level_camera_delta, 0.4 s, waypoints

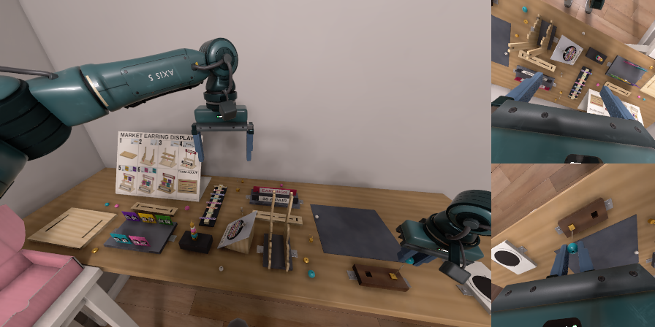R 419 424 233, 7 98 16, -92 0 38, 18. L -53 199 369, 0 100 0, -100 0 -4, 110. Base. Camera 538, 0 52 86, 100 0 0

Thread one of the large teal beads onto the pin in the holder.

R500505500500499500497 L500500500 B499500500
